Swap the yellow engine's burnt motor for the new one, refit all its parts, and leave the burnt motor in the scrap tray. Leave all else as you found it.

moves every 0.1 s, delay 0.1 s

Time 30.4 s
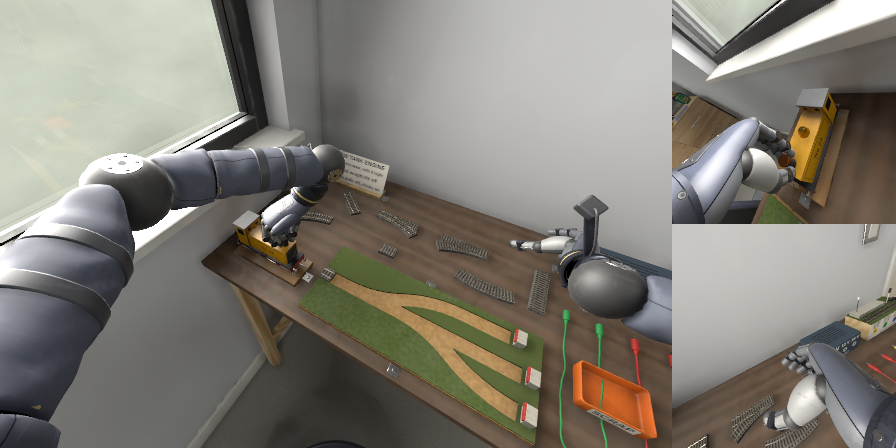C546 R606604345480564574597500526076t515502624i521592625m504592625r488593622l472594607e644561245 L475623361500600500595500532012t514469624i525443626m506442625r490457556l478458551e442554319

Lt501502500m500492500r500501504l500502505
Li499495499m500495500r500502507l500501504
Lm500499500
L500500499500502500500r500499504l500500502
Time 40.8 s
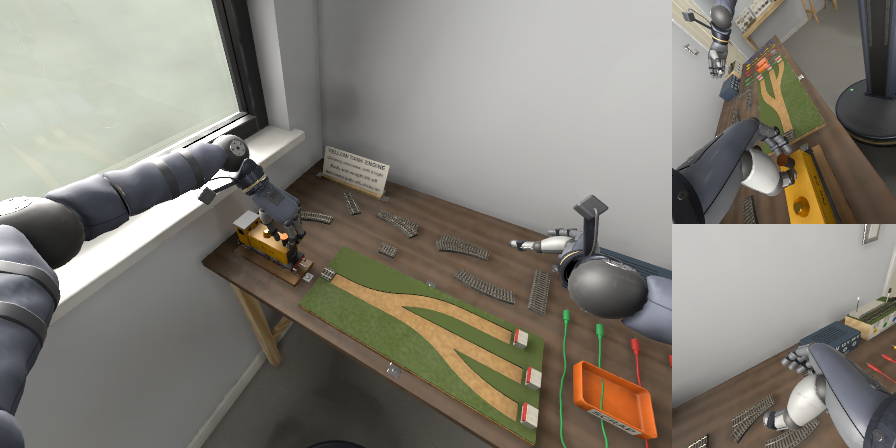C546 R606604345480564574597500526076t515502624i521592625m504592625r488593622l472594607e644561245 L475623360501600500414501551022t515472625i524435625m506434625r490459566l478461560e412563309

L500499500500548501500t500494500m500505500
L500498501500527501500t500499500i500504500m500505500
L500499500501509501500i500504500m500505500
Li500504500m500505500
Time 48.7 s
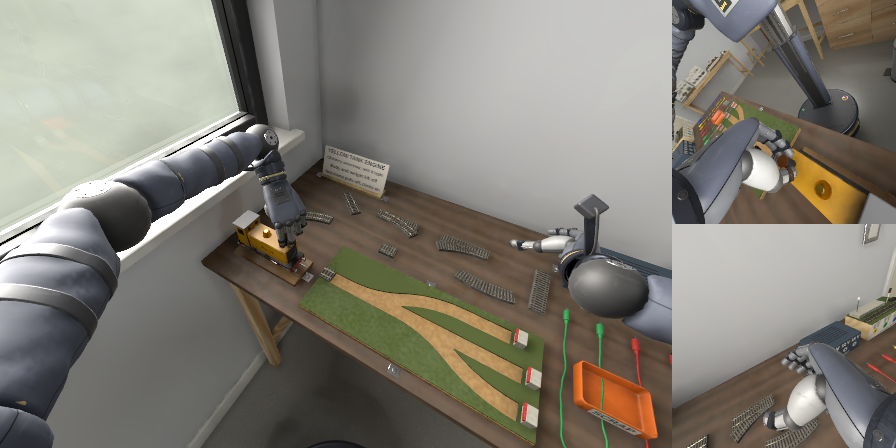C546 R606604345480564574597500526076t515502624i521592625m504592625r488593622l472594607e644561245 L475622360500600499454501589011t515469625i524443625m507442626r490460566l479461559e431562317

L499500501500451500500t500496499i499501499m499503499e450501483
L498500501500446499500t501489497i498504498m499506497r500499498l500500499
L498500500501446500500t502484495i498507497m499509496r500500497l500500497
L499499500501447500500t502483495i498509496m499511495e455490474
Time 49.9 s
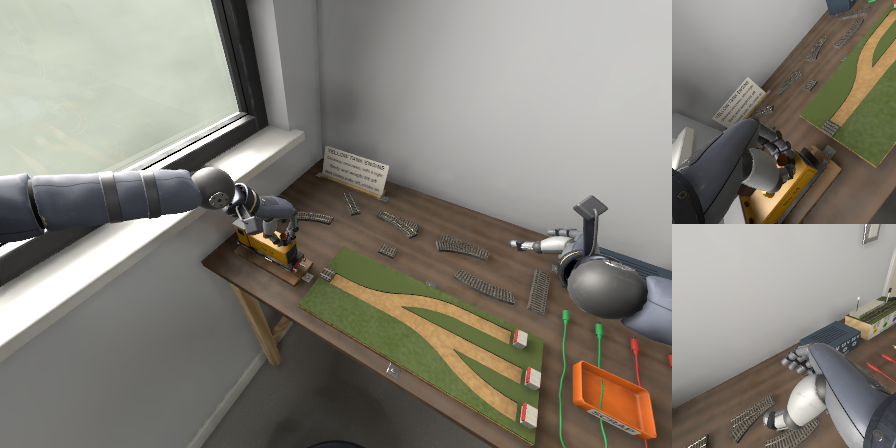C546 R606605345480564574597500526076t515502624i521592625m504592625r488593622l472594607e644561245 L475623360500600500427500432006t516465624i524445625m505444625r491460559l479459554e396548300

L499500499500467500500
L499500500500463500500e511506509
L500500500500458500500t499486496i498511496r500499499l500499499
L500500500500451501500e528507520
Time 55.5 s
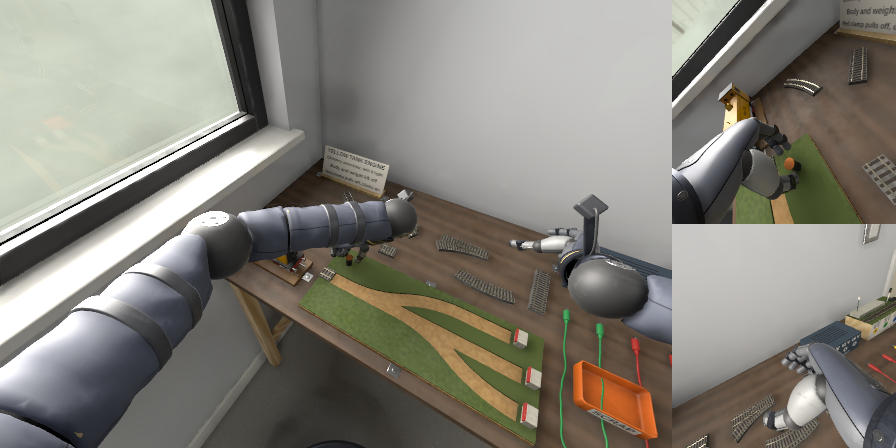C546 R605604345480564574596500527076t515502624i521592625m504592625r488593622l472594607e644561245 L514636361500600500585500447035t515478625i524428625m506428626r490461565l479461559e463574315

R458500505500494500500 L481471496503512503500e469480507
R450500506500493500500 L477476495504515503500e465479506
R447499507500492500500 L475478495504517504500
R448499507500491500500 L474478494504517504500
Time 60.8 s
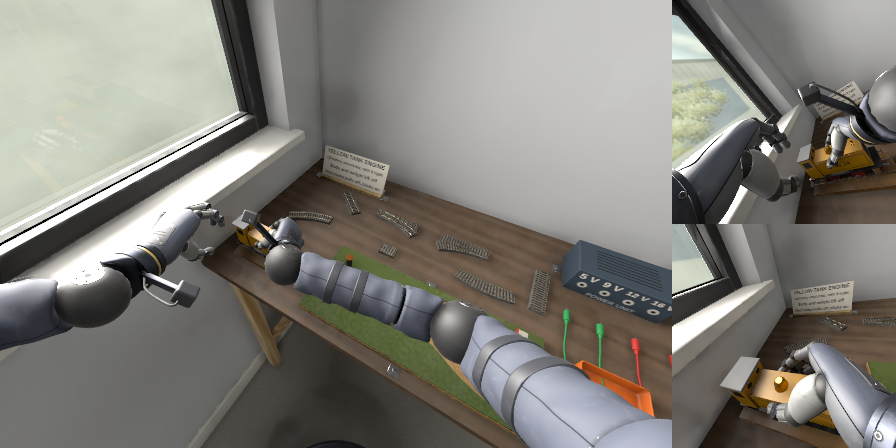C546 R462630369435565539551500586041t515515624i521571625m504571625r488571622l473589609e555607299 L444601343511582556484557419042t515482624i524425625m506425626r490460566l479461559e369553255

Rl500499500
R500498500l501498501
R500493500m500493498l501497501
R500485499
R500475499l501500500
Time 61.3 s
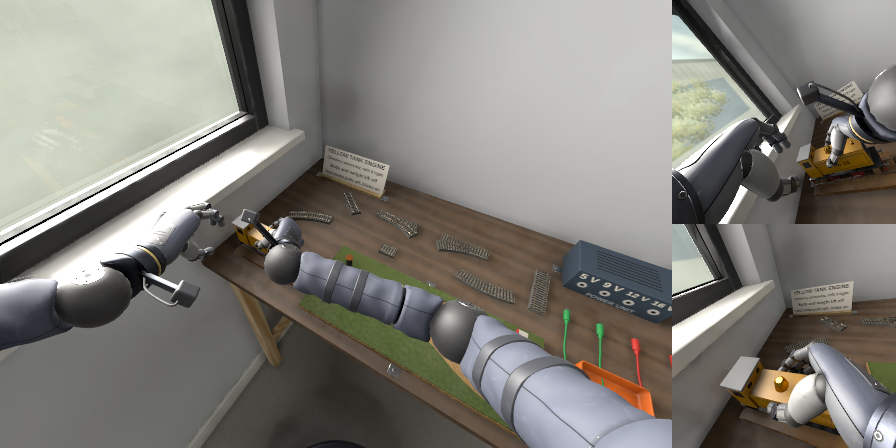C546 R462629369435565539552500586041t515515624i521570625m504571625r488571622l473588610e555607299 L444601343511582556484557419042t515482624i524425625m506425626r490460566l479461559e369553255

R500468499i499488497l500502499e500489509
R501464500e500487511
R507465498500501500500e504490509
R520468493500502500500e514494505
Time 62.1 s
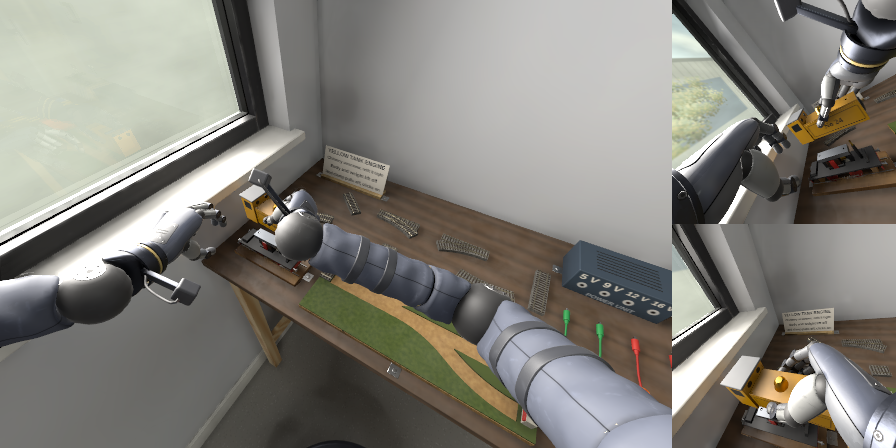C546 R476605365437564543556500583041t516515624i521570625m504571625r488570622l474586610e566602303 L445602344512584553482555418042t515482624i524425625m506425626r490460566l479461559e370552257

R552496486500507500500e540505488 L514509520486507506500
R552497486500506500500e540504486 L515509521486508506500
R553497487500506500500e540503484 L516509520486508505500
R553497488500507500500e540500482 L516509520486508505500e521481535
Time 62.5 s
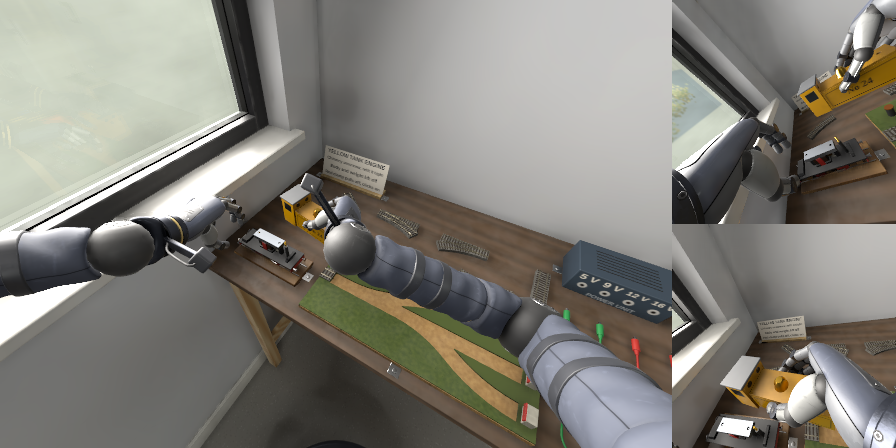C546 R499603358441564549564500577041t516515624i521570625m504571625r488570622l474586610e583604298 L451606352509593535469536412042t515482624i524425625m506425626r490460566l479461559e375546270

R553499489500508500500e539498480 L515510520486508506500e523484534
R553500490500508500500e538497478 L515510520486508506500e526485534
R552501491500509500500t499522496l499504499e537495477 L515511519487508505500e527489532
R552501493500509500500e536493476 L513512517488507504500e524497527
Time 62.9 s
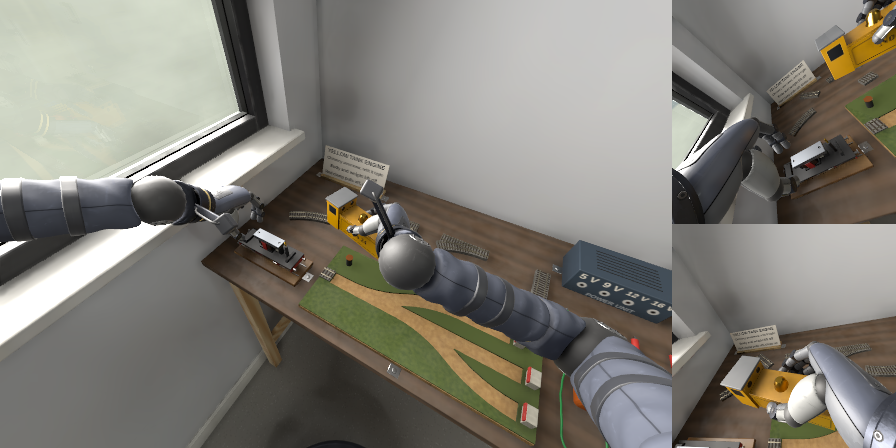C546 R523602354447564556572500569041t516515624i521570625m504571625r488570622l474586610e601604289 L458611360504599513455514412042t515482624i524425625m506425626r490460566l479461559e385538286

R552501494500509500500e536490474 L511515513491505503500e520505522
R552501494500509500500e535487472 L509518510
R552501493500510500500e534484471 L506516507499501500500
R552501493500510500500e533481470 L502508503
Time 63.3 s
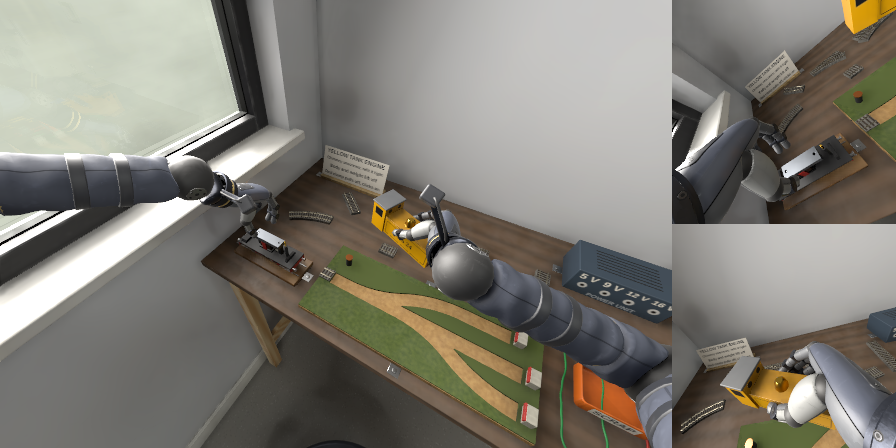C546 R547602351455564562581500558041t515515624i521570625m504571625r488571622l473590609e617599277 L463618366500600500448500414042t515482624i524425625m506425626r490460566l479461559e394539296

R552501494500509500500e531478468
R552501494500509499500e530474468
R552502493500509499500e527469469
R552501494500509500500e525465469
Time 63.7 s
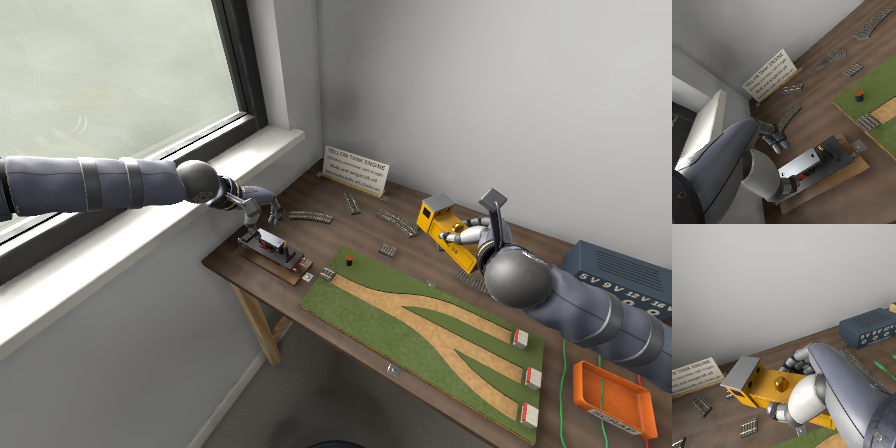C546 R571603349465564568589500546041t515515624i521570625m504571625r488571622l472590609e631589263 L463620367500600500448500415042t515482624i524425625m506425626r490460566l479461559e395540298

R552501495499509500500e522462471
R551501494500510500500e518459474
R546501494500509500500
R535501496500506500500
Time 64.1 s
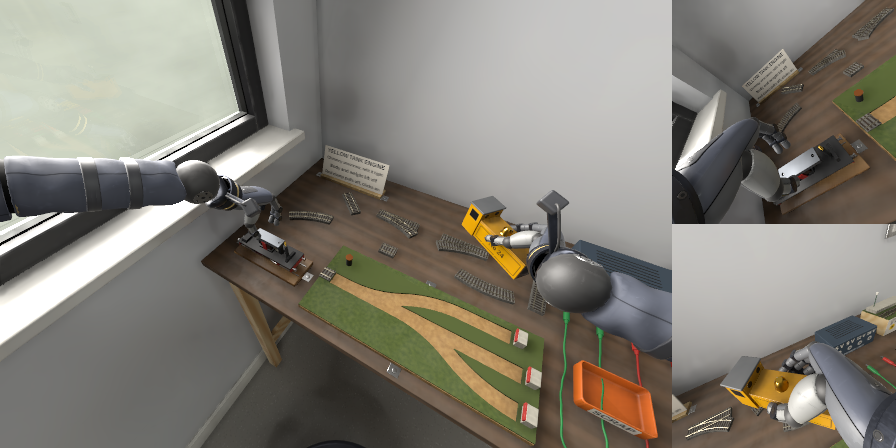C546 R594604347475564573594500533041t515515624i521570625m504571625r488571622l472590609e641572250 L463620367500600500448500415042t515482624i524425625m506425626r490460566l479461559e395540298

R523500498500504500500
R510500499
hold
hold
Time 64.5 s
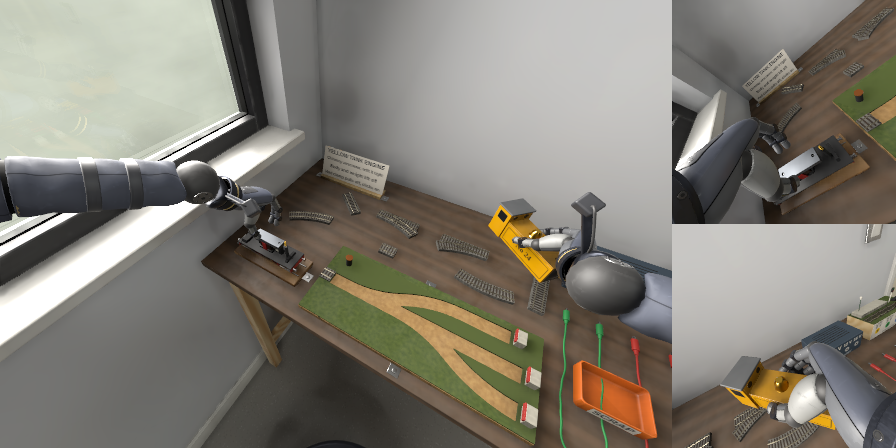C546 R605604346479564574596500527041t515515624i521570625m504571625r488571622l472590609e644562245 L463620367500600500448500415042t515482624i524425625m506425626r490460566l479461559e395540298

hold
L500509500
Rt498522496 L501518500t500494500i500504500m500505500
L500521499i500505500m500506500
L500517500t500494500i500505500m500506500
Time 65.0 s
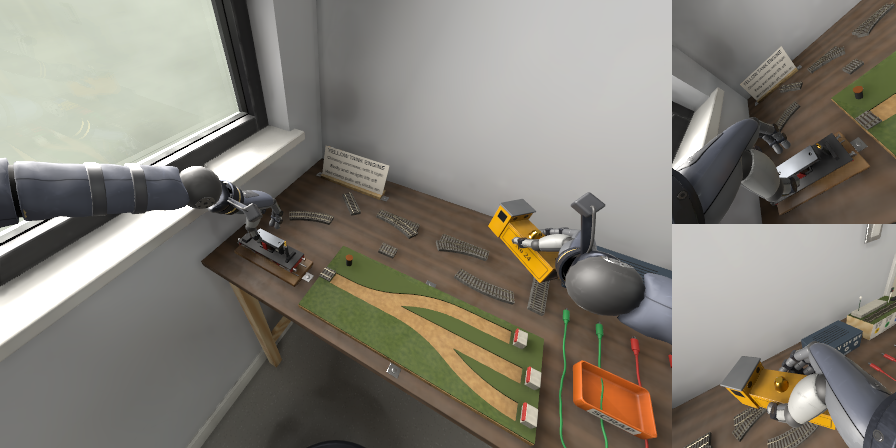C546 R605604346479564574596500527041t515515624i521570625m504571625r488571622l472590609e644563246 L463624368500600500448500415040t515481625i524426625m506426626r490460566l479461559e396542299

L500510500t500495500i500505500m500506500
Lt500496500i500505500m500506500
Lt500496500i500505500m500506500
Lt500495500i500505500m500501500
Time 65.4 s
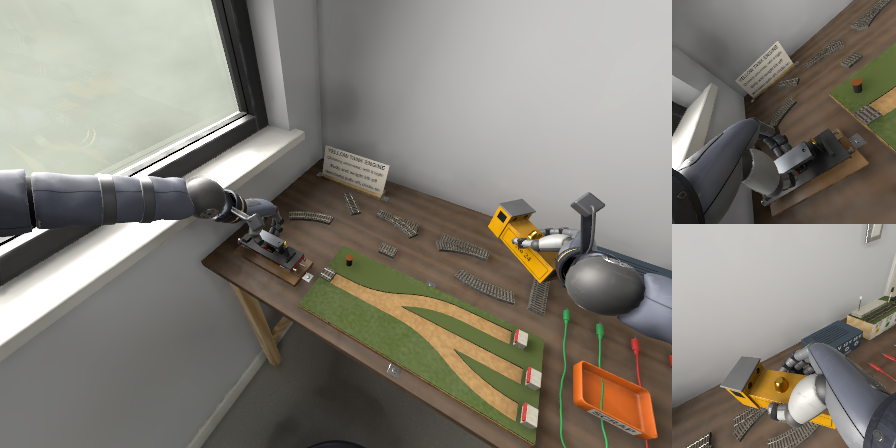C546 R605604346479564574596500527041t514515624i521570625m504571625r488571622l472590609e644563245 L463629367500600500448500415026t515474625i524433625m506433626r490460566l479461559e396545299

Lt500500499i500505500m500500499
Lt501491498i499504499m500506498
Lt501482494i498508497m500511496r500500497l500500497
Lt502475492i498511496m500513495l501500497
Rt500522496 Lr500500497
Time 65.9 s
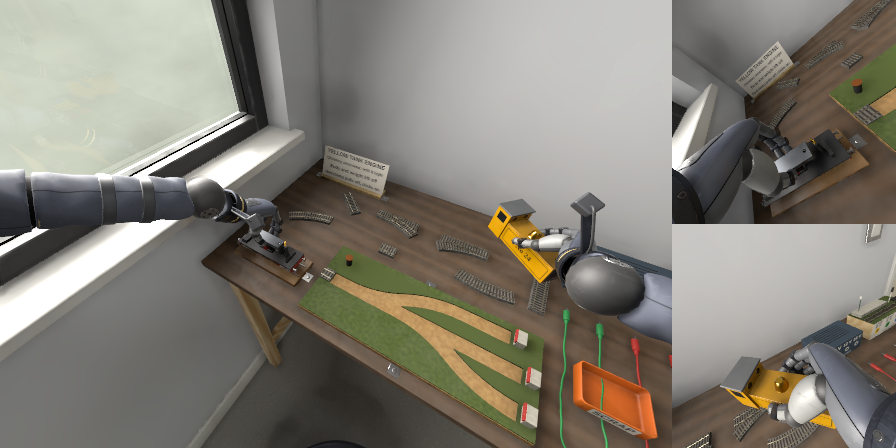C546 R605604346479564574596500527041t514515624i521570625m504571625r488571622l472590609e644563245 L463629367500600500448500415022t515472624i524436626m506436626r490460565l479461559e396545299

Li499511496m499513495r500500497l501499498
Ll501500498
Lr500500497l500500498
L500498499t502476492r500500497l500500498
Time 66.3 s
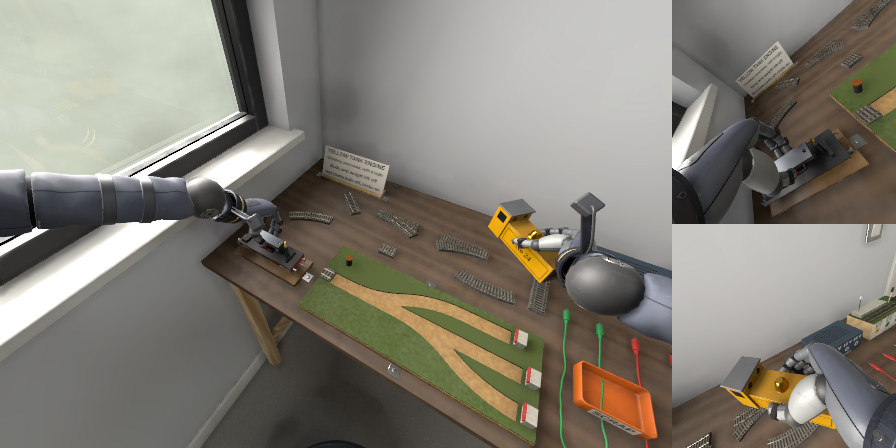C546 R605604346479564574596500527041t514515624i521570625m504571625r488571622l472590609e644563245 L463629367500600500448500415021t515472624i524436625m506436625r491460561l479460555e396545299

L500491499
L501482498r500499497l500499498
L508474493
R500499499 L516471486
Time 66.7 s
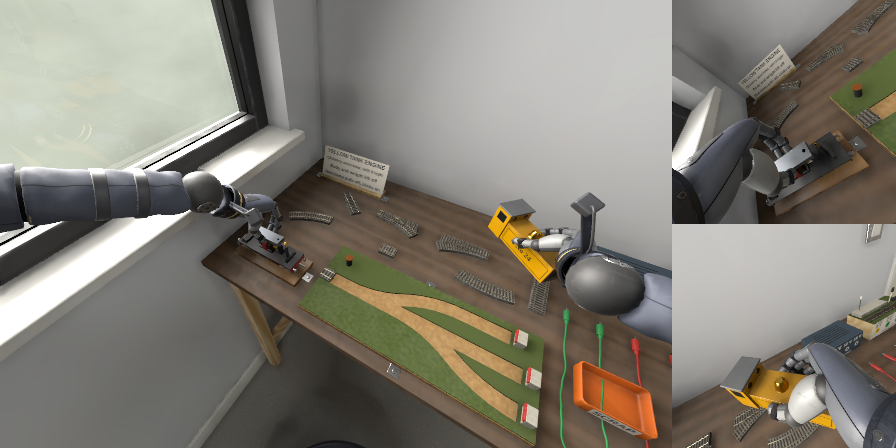C546 R605604346479564574596500527041t514515624i521570625m504571625r488571622l472590609e644563245 L464624367500600500448500415021t515472624i524436625m506436626r491460558l479460553e396543298

L527482477i498511497r499499499l500499499e504487501
L536495469
L539501465
L539502465r500498499l500499499
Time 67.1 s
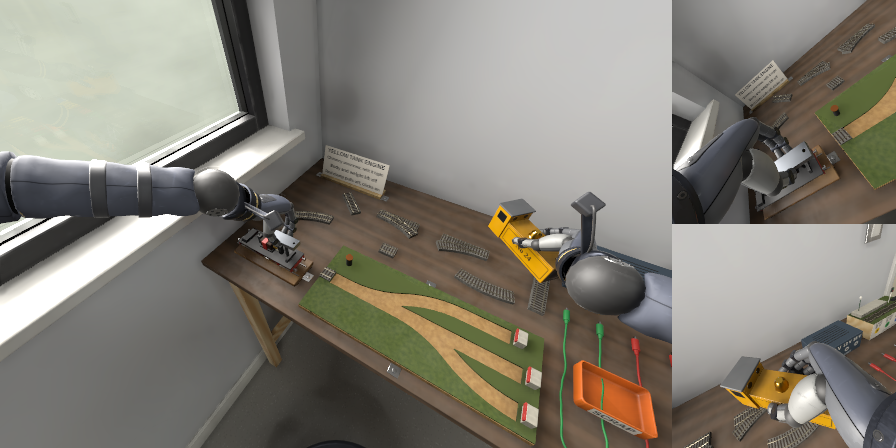C546 R605604346479564574596500527041t514515624i521570625m504571625r488571622l472590609e644563245 L477617356500600500448500415021t515472624i523436625m506436626r490459557l478459552e397539299

Rt501522496l499500500 L539504465
L539508466e525508518
L539512468e528511519
L539517469e533516520
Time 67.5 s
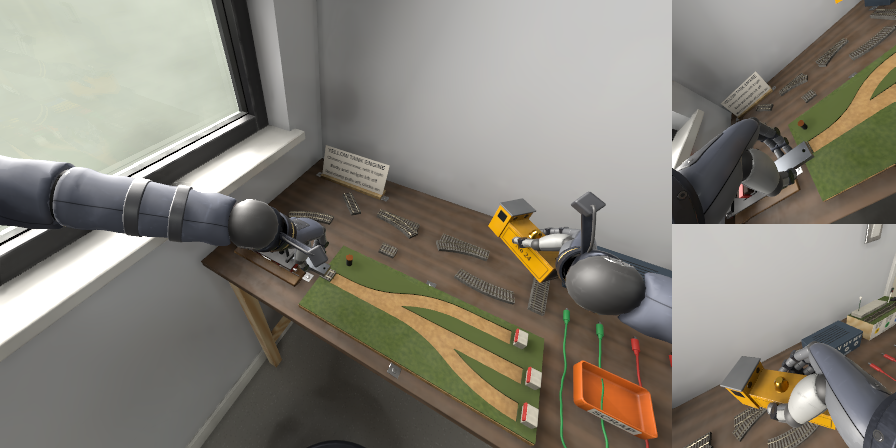C546 R605604346479564574596500527041t515515624i521570625m504571625r488571622l472589609e644563246 L495620341500600500448500415021t515472624i523436625m506436626r490457556l478458551e406542306

L538522471
L535526474
L529529479
L523529484e528526508
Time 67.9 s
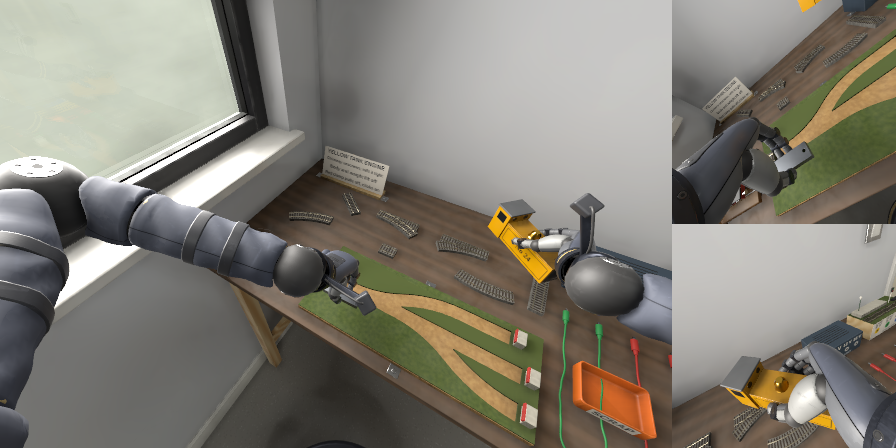C546 R605605346479564574596500527041t515515624i521570625m504571625r488571622l472588610e644563245 L511632328500600500448500415021t515472624i523436625m506436626r490457556l478458551e420552314

L513528490e519521504
L505523496
L501513499
hold
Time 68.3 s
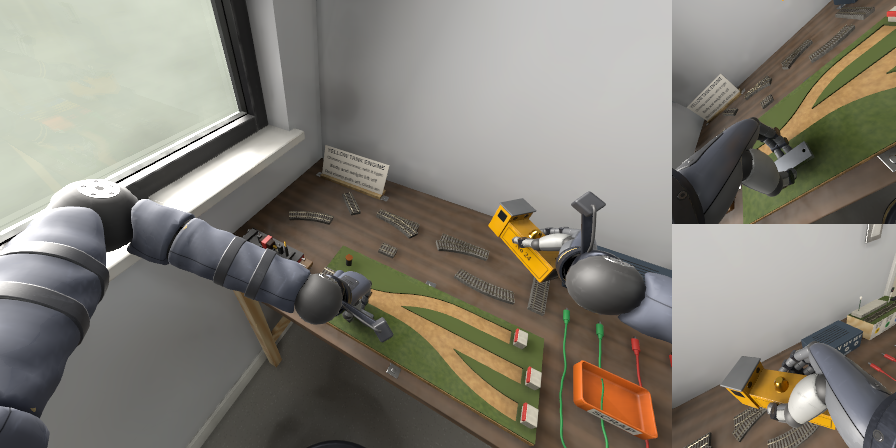C546 R605604346479564574596500527041t515515624i521570625m504571625r488571622l472588609e644563245 L516642325500600500448500415021t515472624i523436625m506436626r490457556l478458551e429561316

hold
hold
hold
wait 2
L499499501
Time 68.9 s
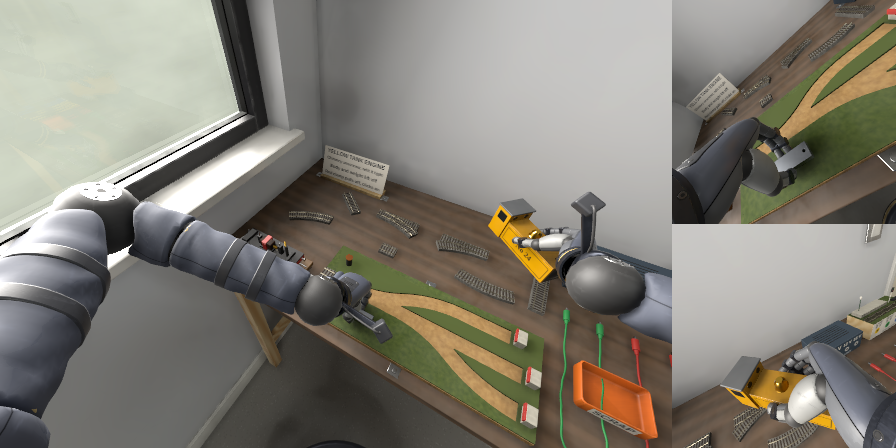C546 R605604346479564574596500527041t515515624i521570625m504571625r488571622l472589609e644563245 L516643325500600500448500415021t515472624i523436625m506436626r490457556l478458551e429562316

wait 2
Ri500489498l501502499
hold
L500501499
L500503499
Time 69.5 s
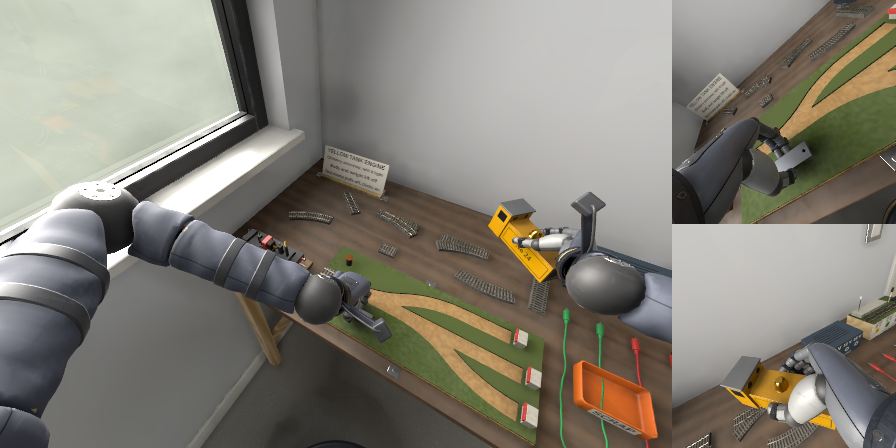C546 R605604346479564574596500527041t515515624i521570626m504571625r488571622l473588610e644563245 L516643325500600500448500415021t515472624i523436625m506436626r490457556l478458551e429562316

L500505499
Rl498504499 L500505500
L500503500
hold
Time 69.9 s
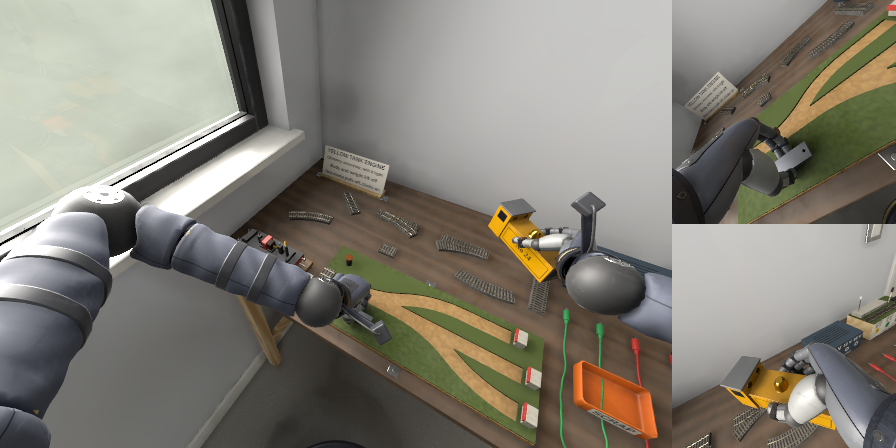C546 R605604346479564574596500527041t515515624i521570626m504571625r488571622l473588610e644563245 L516644325500600500448500415020t515472624i523436625m506437625r490457556l478458551e429564316

Rt500522496l501500500
hold
L500500500
hold
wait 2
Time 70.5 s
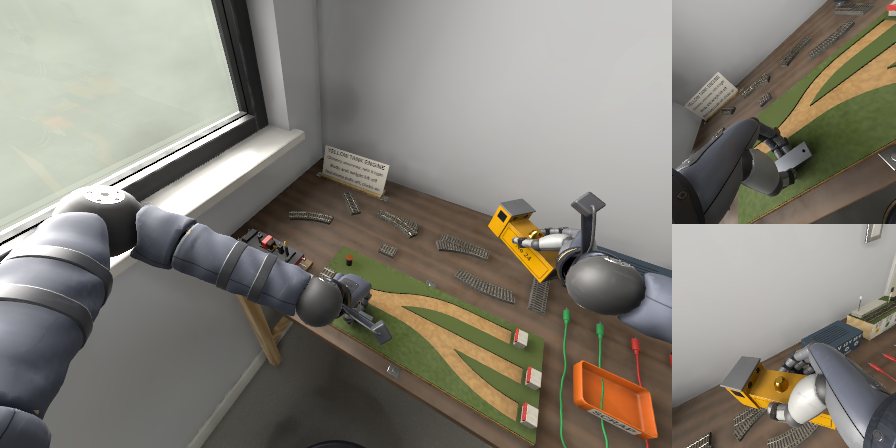C546 R605604346479564574596500527041t515515624i521570626m504571625r488571622l473590609e644563245 L516644325500600500448500415020t515472624i523436625m506437625r490457556l478458551e429564316

L500499500
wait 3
Lt502477492m500511495
L499501500t501489497i500505499m500505498
L499502499t500501500i500499500m499500500
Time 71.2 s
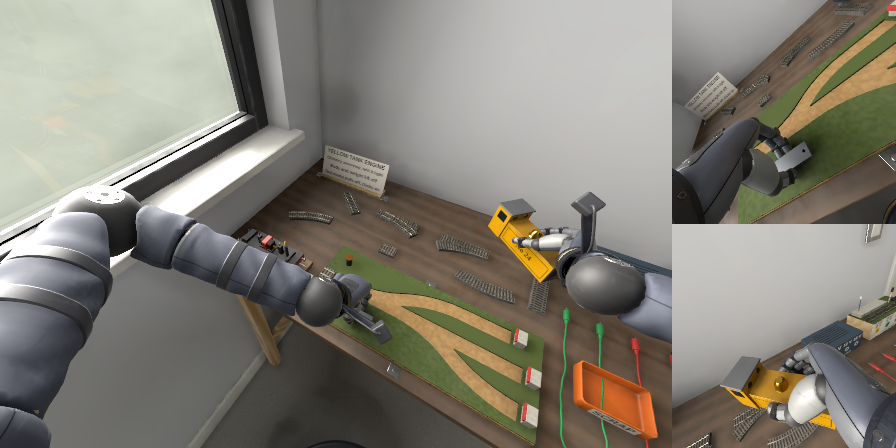C546 R605604346479564574596500527041t515515624i521570626m504571625r488571622l473590609e644563245 L516644325500600500448500415021t515472624i523436625m506436626r490457556l478458551e429564316

L499502499t500502500i500498500m500498500
Lt500503500i500497500m500497500
Lt500504500i500496500m500496500
L499500500t500509500i500491500m500490500r500502502l500501502
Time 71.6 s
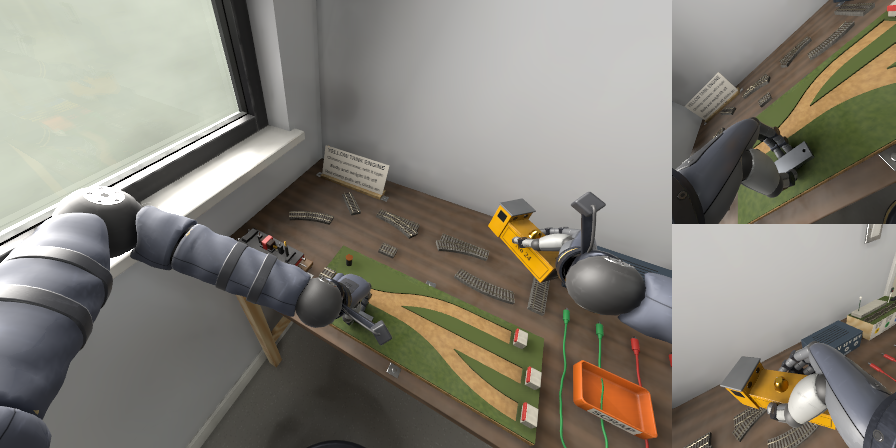C546 R605604346479564574596500527041t515515624i521570626m504571625r488571622l473590609e644563246 L516644325500600500448500415024t515473624i524434625m506435625r490457556l478458551e429564316

L499490500t500510500i500490500m500489500r500501504l500501503
L499478501t500506500i500493500r500502507l501502506
L492470506t500501500i500499500m500498500l500501503e490476499
L484468513m500502500r500500504l501502504e481469497
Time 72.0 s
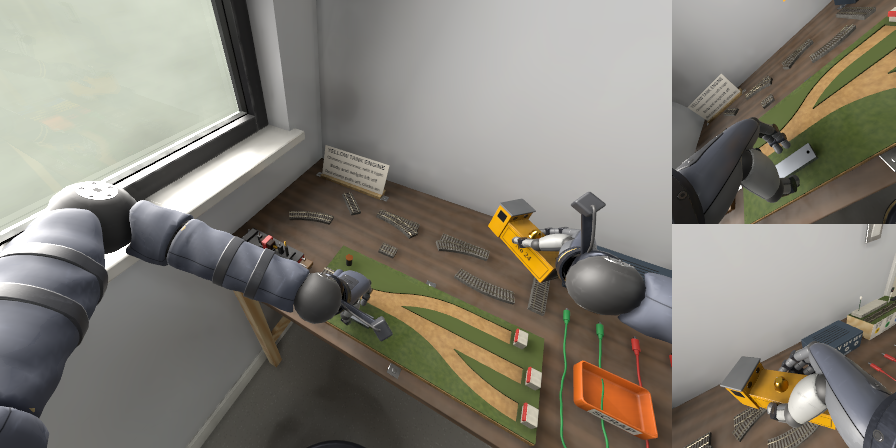C546 R605604346479564574596500527041t515515624i521570626m504571625r488571622l473590609e644563245 L516640325500600500448500415043t515482624i524424625m506424625r490459560l478459554e428561316

L474472520r500500502l501501503
L468477525t500499500i500501500r500500502l501501503
L466479528r500500502
L465481528r500500502l500500501
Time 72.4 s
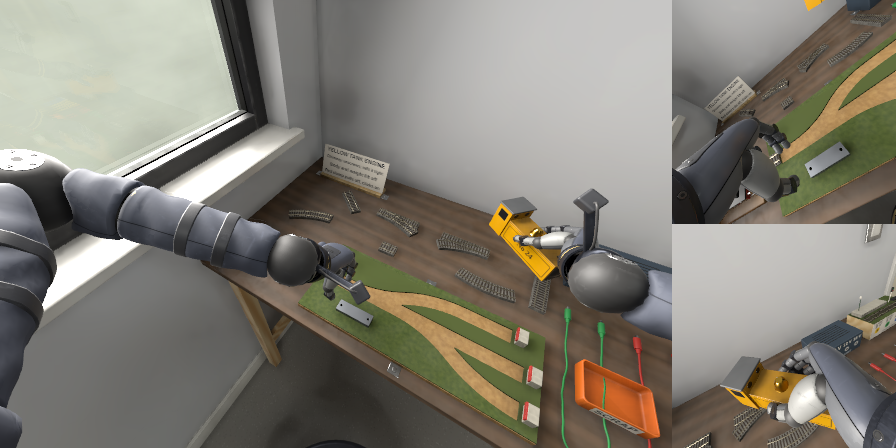C546 R605603346479564574596500527041t515515624i521570626m504571625r488571622l473590609e644562245 L505626334500600500448500415041t515481624i524425625m506426625r490459564l479461558e416548312

L465481528r500501501e475479484
L465483528
L465487529
L463491530
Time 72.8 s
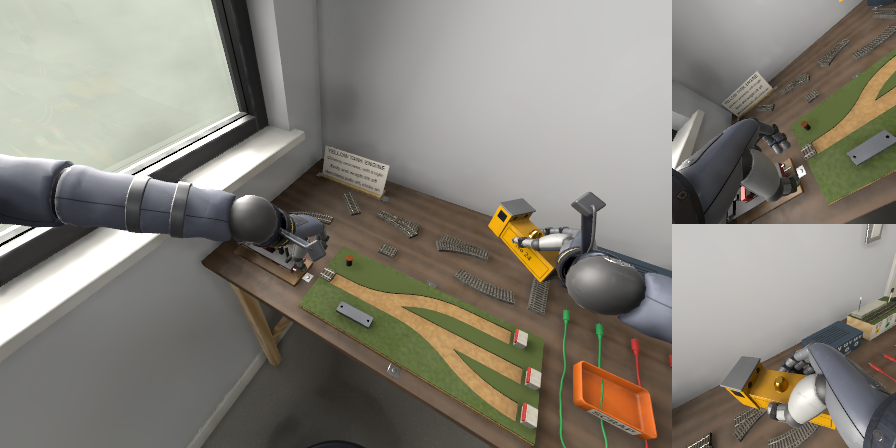C546 R605604346479564574596500527041t515515624i521570626m504571625r488571622l473590609e644563245 L490619346500600500448500415040t515481624i524426625m506426625r490460566l479461559e404541305

L463494531
L463499530
L464505529e492499493
L466510526
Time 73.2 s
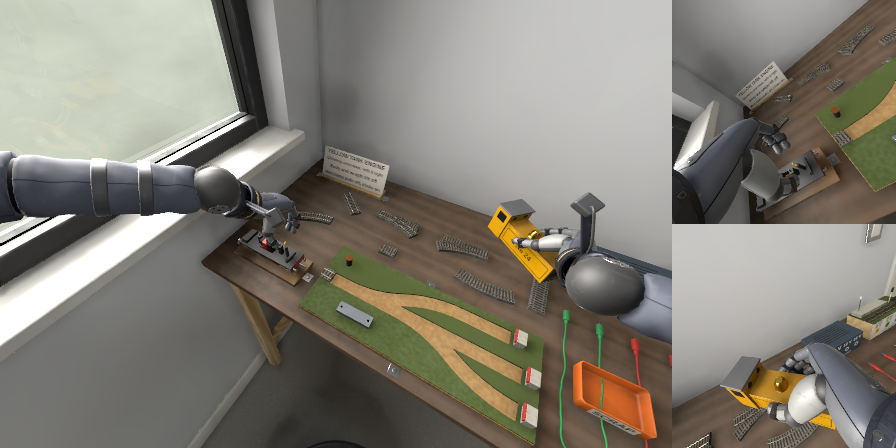C546 R605604346479564574596500527041t515515624i521570626m504571625r488571622l473590609e644563245 L473617360500600499448500415040t515481624i524426625m506426625r490460566l479461559e397539299

L475515519
L484517511
L492510504
L498503501
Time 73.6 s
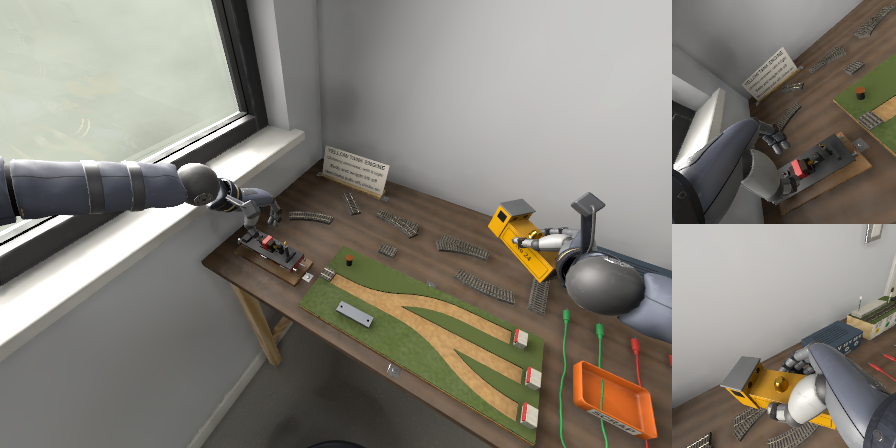C546 R605604346479564574596500527041t515515624i521570626m504571625r488571622l473590609e644563245 L462623368501600499448500415040t515481624i524426625m506426625r490460566l479461559e395542298

hold
hold
hold
hold
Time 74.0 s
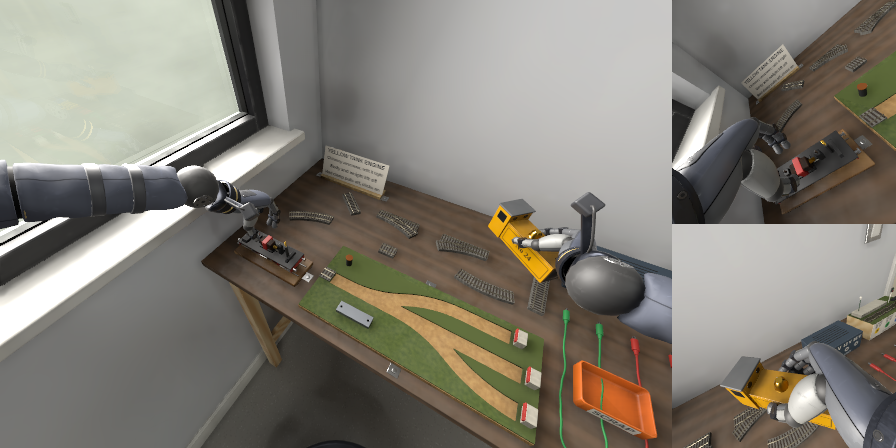C546 R605604346479564574596500527041t515515624i521570626m504571625r488571622l473590609e644563245 L461623369500600500448500415040t515481624i524426625m506426625r490460566l479461559e395542298

Lt500501500i500498500m500501500
Lt500507502i499491502m500510495
Lt500518501i496479501m499522480
Lt500526500i493474499m500528461
Lt500524497i494478496m501520456
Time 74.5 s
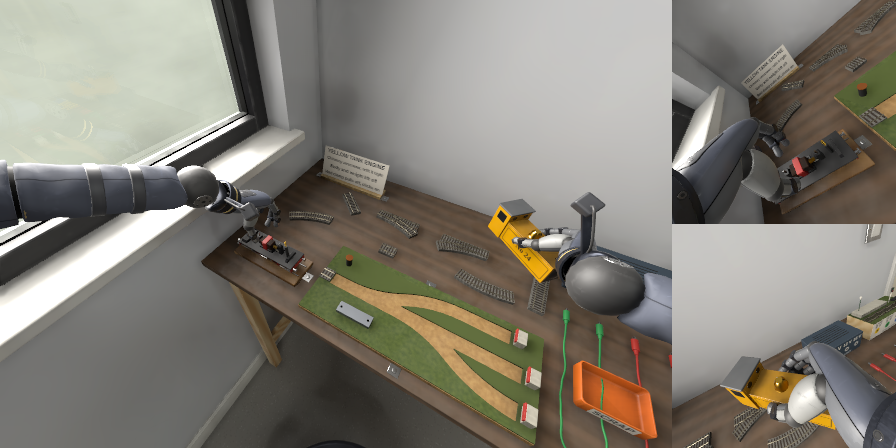C546 R605604346479564574596500527041t515515624i521570626m504571625r488571622l473590609e644563245 L461623369500600500448500415047t515488626i522416627m505437619r490460566l479461559e395542298

Rt499522496i499488497m501494499l499499500 Li495489497m501508471
hold
Li499497499m500500496
Rl500498500
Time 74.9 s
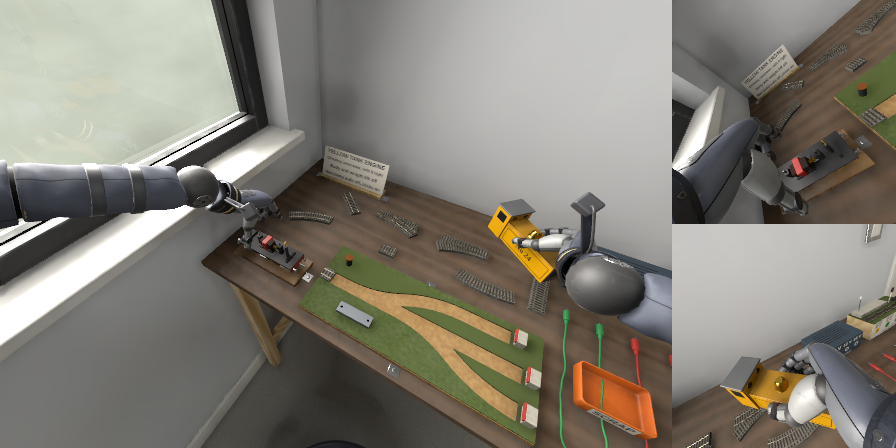C546 R605604346479564574596500527041t514515624i520570626m504571626r488571622l472589609e644563245 L461623369500600500448500415070t515511623i516396624m506456576r490460566l479461559e395542298

hold
hold
L500501499t500498501i500501500
Rl500499500 L500507499t500485502i500509502
L500514499t500483501i500511501
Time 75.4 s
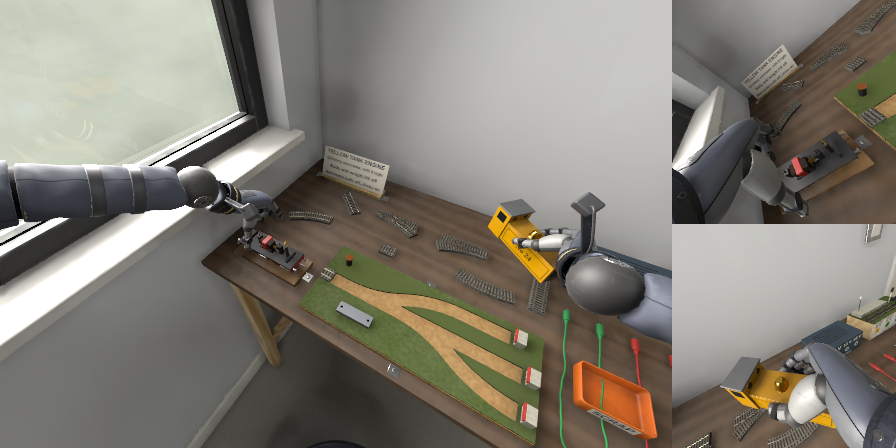C546 R605604346479564574596500527041t514515624i520570626m504571626r488571622l472587609e644563245 L461624369500600500448500415070t515511623i515396624m506456574r490460566l479461559e395542298

L501516500i499515501
Rl500499500 L501514500t500498499i500505500
L500513500t500494500i500505500
L500511500t500492500i500505500e503504503
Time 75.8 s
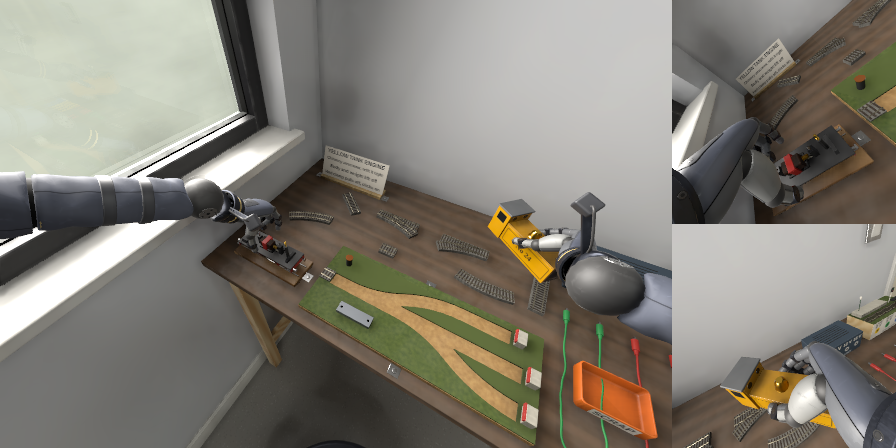C546 R605604346479564574596500527041t514515624i520570626m504571626r488571622l472585609e644563245 L462631368500600500448500415049t515496624i515409625m506456574r490460566l479461559e396546299

L500507499t500493500i500505500e502502502
Rt501521496l500499500 Lt500495500i500505500e501501501
Lt500496500i500505500
Li500505500
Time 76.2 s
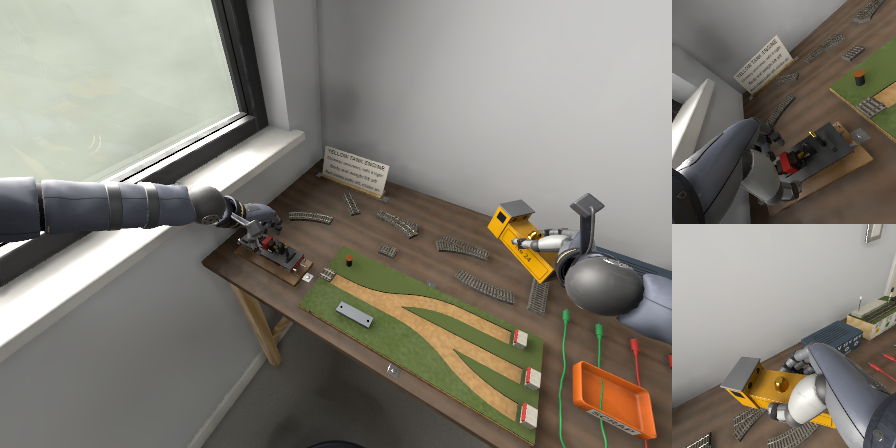C546 R605605346479564574596500527041t514515624i520570626m504571626r488571622l472584609e644563245 L462634368500600500448500415038t515488624i515415625m506456574r490460566l479461559e397547300

Lt500497500i500505500
Rl500499500 Lt500497500i500505500
Lt500497500i500505500
Lt500497500i500505500
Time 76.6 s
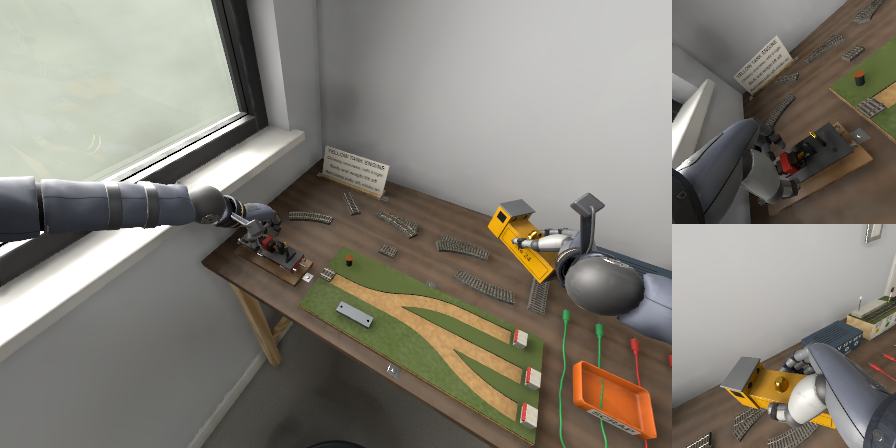C546 R605604346479564574596500527041t514515624i520570626m504571626r488571622l472583609e644563245 L462633368500600500448500415031t515485624i515421625m506456574r490460566l479461559e397547300

Lt500496500i500505500
Li500505500
Lt500496500i500505500
Lt500496500i500505500
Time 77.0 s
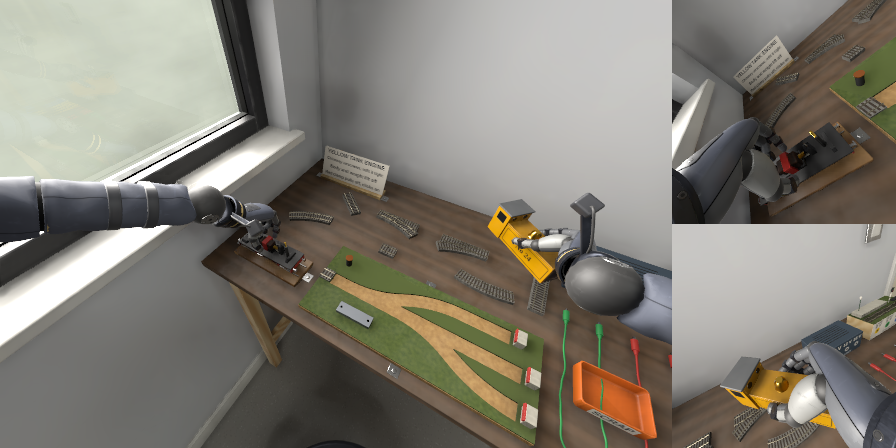C546 R605604346479564574596500527041t514515624i520570626m504571626r488571622l472583609e644563245 L462633368500600500448500415024t515481624i515427625m506456574r490460566l479461559e397547300

Lt500496500i500505500
Lt500496500i500505500
Lt500496500i500505500
Lt500496500i500505500
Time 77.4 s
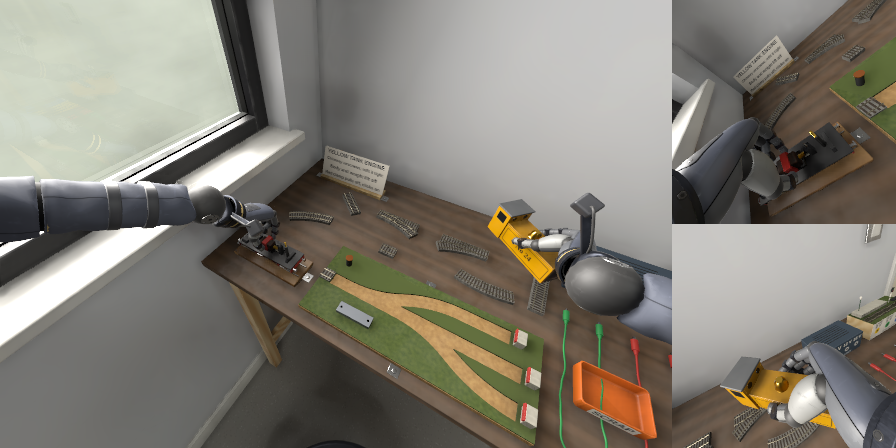C546 R605604346479564574596500527041t514515624i520570626m504571626r488571622l472583609e644563245 L462633368500600500448500415017t515476624i515433626m506456574r490460566l479461559e397547300

Lt500496500i500501500
Lt500496500
Lt500493498i501510497
Lt502478493i504526491m500500497r500499498l500499498
Lt504465485i507538482r500500497l501500497
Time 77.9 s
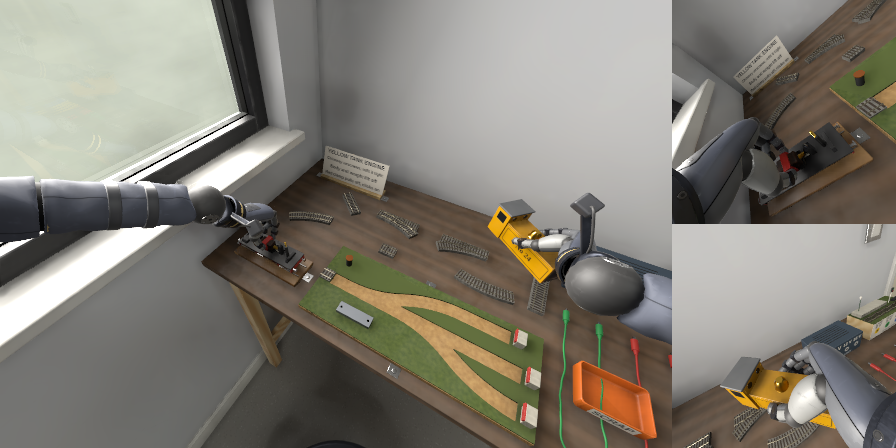C546 R605604346479564574596500527041t514515624i520570626m504571626r488571622l472583609e644563245 L462633368500600500448500415012t515472624i515434626m506456574r490460566l479461559e397547300

Lt505462482i508540478m500500497l501500497
Lt504461482i507540479m500500497r500500497l501500498
Lm500500497r500500497l500500498
Lt505462482m500500497l500500498
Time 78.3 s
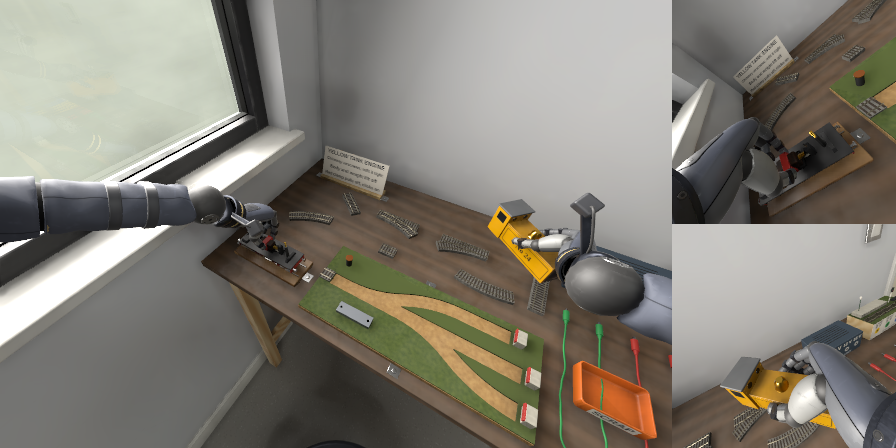C546 R605604346479564574596500527041t514515624i520570626m504571626r488571622l472583609e644563245 L462633368500600500448500415010t515471624i515436625m506456570r490460562l479461556e397547300

Lm500500497r500500497l500500498
hold
Li508540478m500500497r500499497l500499498
L500499500
L500495500m500500497l500499498
L500491500m500499498r499499499
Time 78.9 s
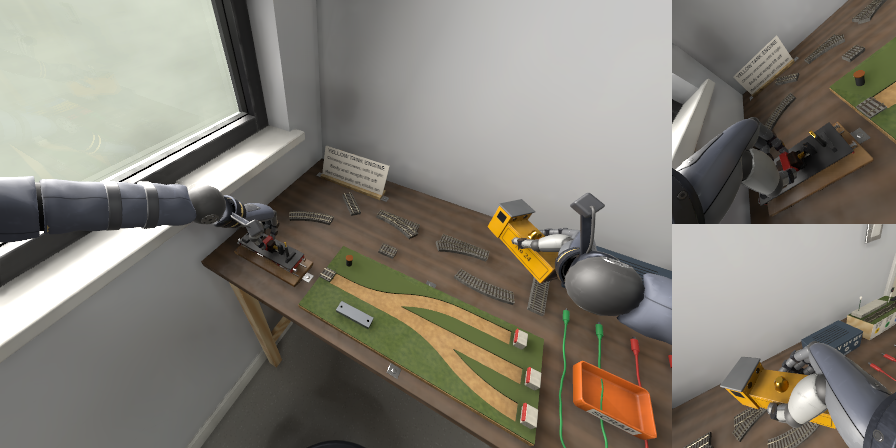C546 R605604346479564574596500527041t514515624i520570626m504571626r488571622l472583609e644563245 L462633368500600500448500415010t515471624i515436625m506456565r491459558l479460553e397547300

L500486500
L500486499
L500485499r500499499l500499499
Ri500488497m500493497l500499500 L500484500
